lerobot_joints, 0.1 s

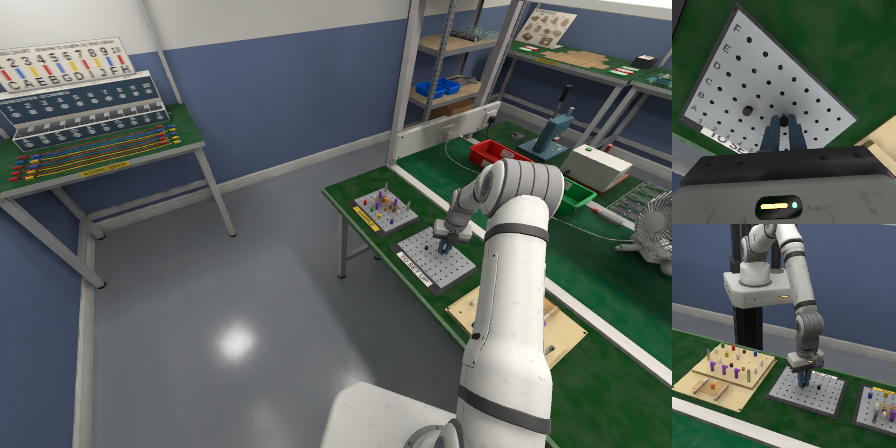R joints 0 58 80 0 42 -3, 693 3 795, -1 0 -100, 7 -100 0, 12. Torso joints 518. Base. Camera 0 175 1551, 66 22 -72, 31 -95 0
{"j1.pos": -0.4, "j2.pos": 58.0, "j3.pos": 80.0, "j4.pos": -0.4, "j5.pos": 42.5, "j6.pos": -3.2, "grip.pos": 10, "t1.pos": 518.4, "forward.pos": 0.0, "left.pos": 0.0, "turn_left.pos": 0.0}

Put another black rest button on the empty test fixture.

{"j1.pos": -0.4, "j2.pos": 58.6, "j3.pos": 79.9, "j4.pos": -0.4, "j5.pos": 42.0, "j6.pos": -3.1, "grip.pos": 0, "t1.pos": 518.4, "forward.pos": -0.1, "left.pos": 0.0, "turn_left.pos": 0.0}
